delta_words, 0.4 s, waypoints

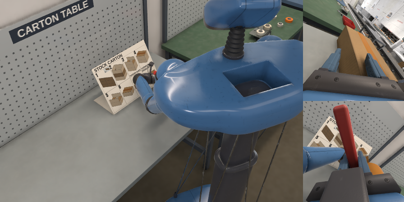R 40 1081 1359, -76 0 65, 45 -72 53, 26. L 95 1244 1564, 89 21 39, 45 -43 -78, 67. Base. Camera 1348, -2 68 73, 100 2 0

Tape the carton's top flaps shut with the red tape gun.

R left 17 down 11 near 17 tipaway 3 tipright 2 close 26 L right 1 down 12 tipleft 2 close 1 B500500500
